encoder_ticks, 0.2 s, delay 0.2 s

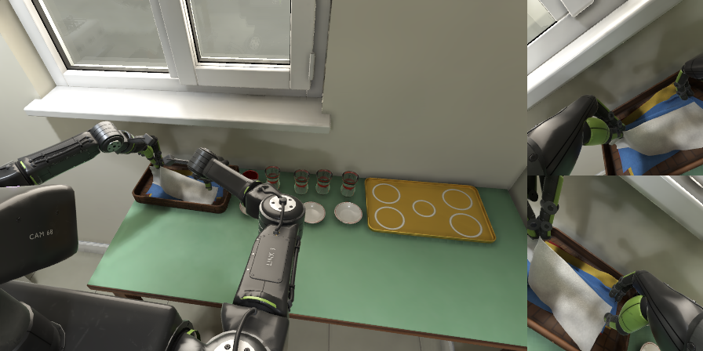R joints 76 6 -87 61 -134 59 -115, 640 39 60, 2 11 -99, 100 5 2, 29, tips 15 25 125, 24 69 125, 7 69 126, -10 41 66, -21 39 60. L joints 81 40 -85 77 63 -54 45, 650 212 114, 1 -12 -99, -100 2 -2, 0, tips 14 -40 126, 26 -46 124, 6 -51 127, -10 -43 56, -22 -42 51. Torso joints 382. Base. Camera -38 -289 819, 68 15 -71, 17 -98 -5
2915,2117,1053,2745,527,2714,744,29,15,25,125,24,69,125,7,69,126,-10,41,66,-21,39,60,2967,2506,1082,2922,2766,1436,2557,0,14,-40,126,26,-46,124,6,-51,127,-10,-43,56,-22,-42,51,382,0,0,2048

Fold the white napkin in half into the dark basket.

2915,2117,1053,2745,527,2714,743,29,15,25,124,24,68,126,6,68,126,-10,41,65,-21,39,59,2983,2519,1095,2946,2792,1419,2529,0,19,-73,112,19,-35,120,5,-35,118,-10,-43,56,-21,-42,51,382,0,0,2048
